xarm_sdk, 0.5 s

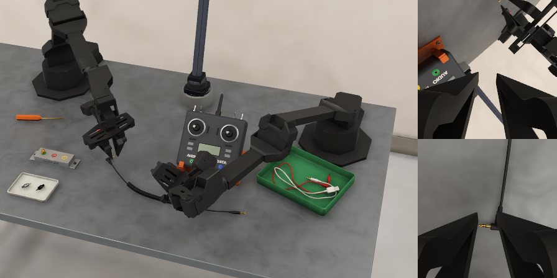R 368 -112 34, -7 -4 -100, 88 -47 -5, 18. L 462 111 128, -74 -62 -26, 26 -62 74, 17. Camera 1545 668 1233, -71 -29 -64, -36 93 -2
right.set_servo_cartesian([368.3, -112.2, 34.2, -177.3, 3.8, 62.1])
right.set_gripper_position(232)
left.set_servo_cartesian([461.6, 110.9, 127.8, 109.2, 38.6, -37.9])
left.set_gripper_position(219)

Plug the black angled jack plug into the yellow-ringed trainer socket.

right.set_servo_cartesian([376.8, -117.4, 23.7, -177.4, 3.8, 62.2])
right.set_gripper_position(231)
left.set_servo_cartesian([461.5, 111.1, 128.4, 109.1, 38.4, -38.1])
